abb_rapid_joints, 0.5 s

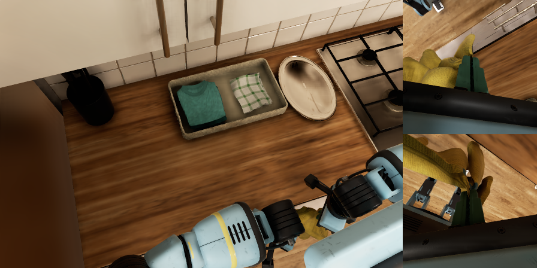R joints 130 22 -92 122 111 -85 55, 317 -42 1096, -1 0 -100, 70 -71 -1, 3. L joints 142 37 -105 132 -65 78 43, 315 128 1096, -1 0 -100, 71 71 -1, 2. Torso joints 467. Base. Camera 265 317 1944, 40 -13 -91, -29 -96 1
T_ROB_R: MoveAbsJ [130.0,21.9,-91.9,122.2,110.8,-84.8,54.5], vmax, fine, tool0;
T_ROB_R: g_MoveTo 2.6;
T_ROB_L: MoveAbsJ [142.2,37.3,-104.6,131.6,-64.9,78.1,43.2], vmax, fine, tool0;
T_ROB_L: g_MoveTo 2.3;
Set_torso [466.9];
Set_base [0.0,0.0,0.0];

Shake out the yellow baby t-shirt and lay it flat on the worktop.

T_ROB_R: MoveAbsJ [127.9,22.1,-95.5,114.9,107.5,-84.5,46.7], vmax, fine, tool0;
T_ROB_R: g_MoveTo 0.1;
T_ROB_L: MoveAbsJ [139.3,35.9,-108.2,123.9,-68.4,77.5,36.8], vmax, fine, tool0;
T_ROB_L: g_MoveTo 0.0;
Set_base [-0.1,0.1,0.0];
